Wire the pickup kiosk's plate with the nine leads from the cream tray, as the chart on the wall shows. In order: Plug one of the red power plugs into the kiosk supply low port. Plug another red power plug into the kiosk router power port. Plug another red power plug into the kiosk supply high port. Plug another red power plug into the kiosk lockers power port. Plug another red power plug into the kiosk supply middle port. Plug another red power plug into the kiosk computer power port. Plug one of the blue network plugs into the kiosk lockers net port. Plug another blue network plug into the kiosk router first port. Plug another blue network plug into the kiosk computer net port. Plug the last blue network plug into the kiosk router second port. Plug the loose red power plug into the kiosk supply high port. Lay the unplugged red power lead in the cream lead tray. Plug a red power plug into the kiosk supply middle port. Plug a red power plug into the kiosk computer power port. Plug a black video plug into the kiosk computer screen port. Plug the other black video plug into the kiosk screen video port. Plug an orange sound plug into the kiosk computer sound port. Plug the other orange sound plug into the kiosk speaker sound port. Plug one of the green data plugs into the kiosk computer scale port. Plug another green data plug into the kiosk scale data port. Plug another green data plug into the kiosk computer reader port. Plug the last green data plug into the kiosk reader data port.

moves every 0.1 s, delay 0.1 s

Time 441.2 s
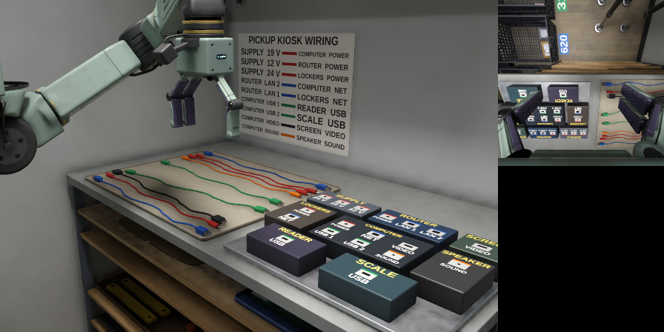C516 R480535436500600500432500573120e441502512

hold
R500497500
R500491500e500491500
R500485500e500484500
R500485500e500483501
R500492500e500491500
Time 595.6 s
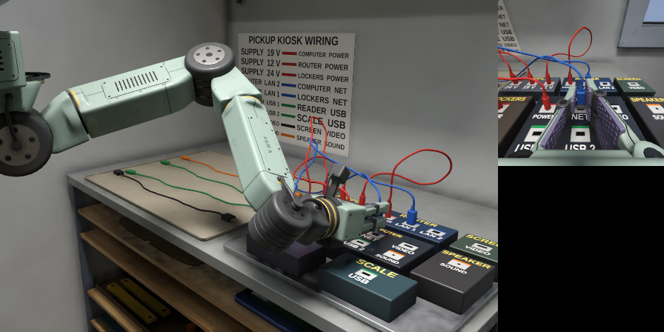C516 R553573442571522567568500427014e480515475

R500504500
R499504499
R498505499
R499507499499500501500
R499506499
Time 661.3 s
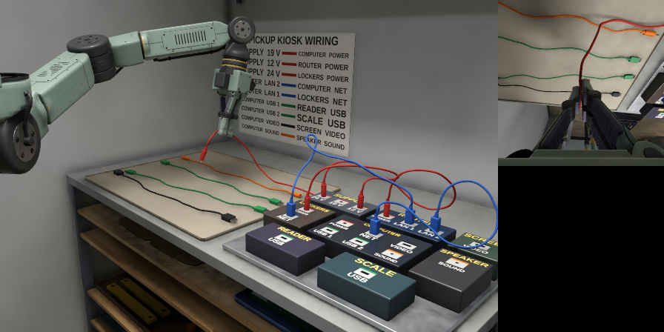C516 R480555541483596480575500434002e407511523

R497501520500520501500
R497501521500519501500e510494495
R497501521500519501500e511491494
R497500521500519500500
R497501521500519500500
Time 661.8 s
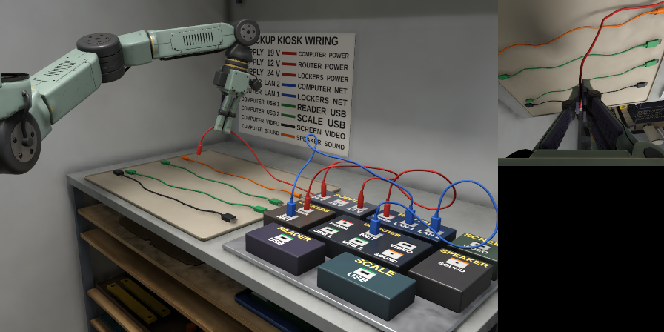C516 R478556552475596486547500412002e413510521

R496501521500520501500
R497501521501520501500
R498502521501520501500
R497503522500519502500
R497505523500519503500
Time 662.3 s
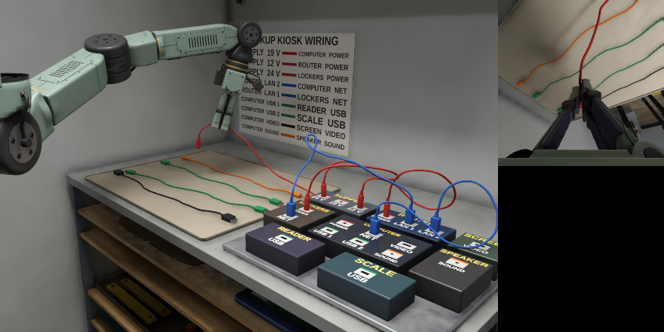C516 R477556563471596496513500401002e417510520

R499506523501518503500
R499508525501519504500
R500509525501519505500
R500511526502519505500
R500511526503519505500
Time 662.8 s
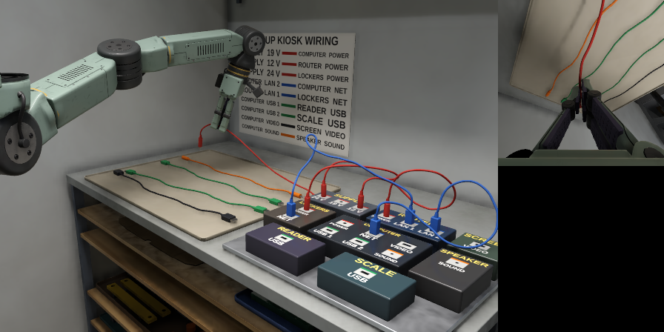C516 R476560576465593506479499402002e425514518

R500510526503519505500
R500509525503518504500
R500506516502511502500
hold
hold
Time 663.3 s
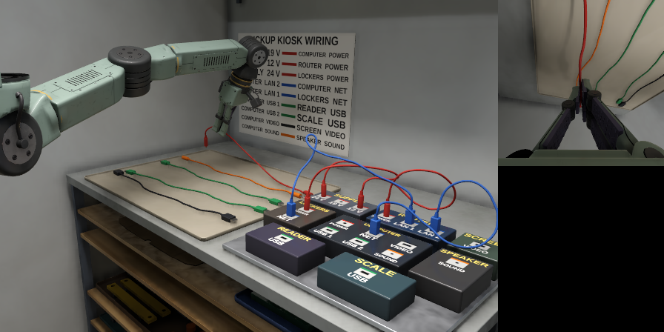C516 R475565588462590521451500413002e429517517

hold
hold
R499505510501507502500
R498510521502514503500
R495514527503516503500
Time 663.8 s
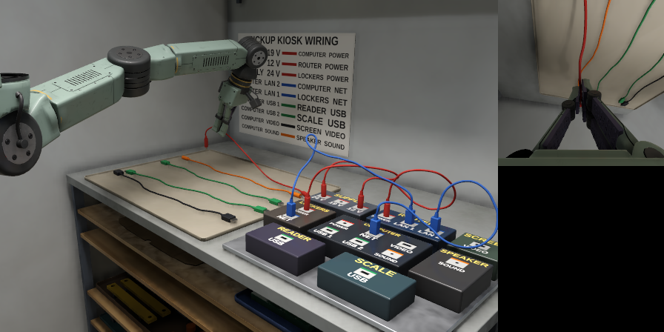C516 R475565590462590523447500415002e429518518

R492515528503515502500
R489517525501512501500
R488520523500509500500
R492522516499507498500
R496524509497505497500
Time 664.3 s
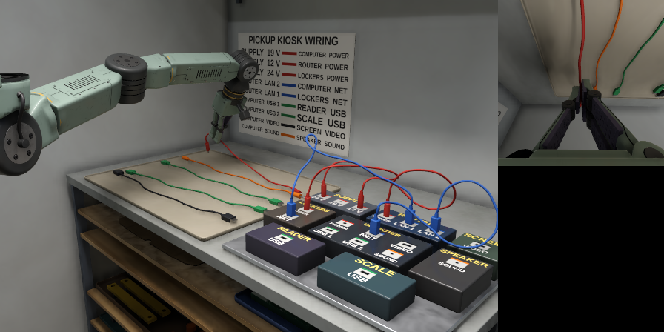C516 R471574603466588534429500430002e425522520

R500523502496502496500
R503521497496501496500
R503518496497500497500
R502515498497500497500
R502513498497500497500
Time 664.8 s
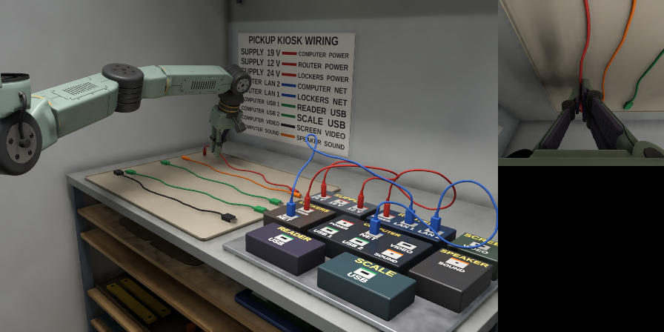C516 R470586604473591530426500433002e423527522

R501510499498500498500
R500505500499500499500
R500501500
hold
hold
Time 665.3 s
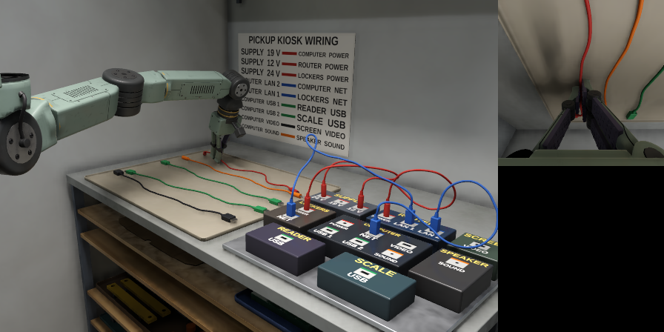C516 R471590604476593527425500433002e422530523

R500500500
hold
R500500500500500500513
hold
hold
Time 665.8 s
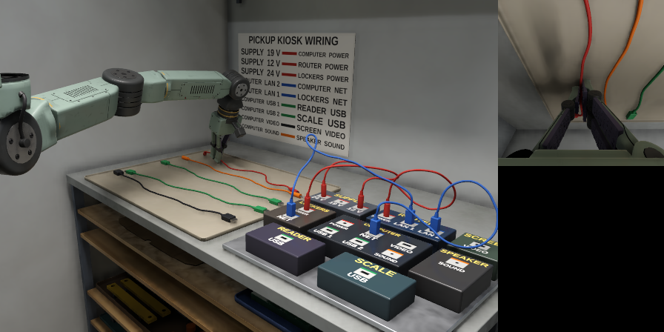C516 R471590604476593527425500433005e422530523

hold
R500499500
R500493499
R500486497
R500480494499498499500
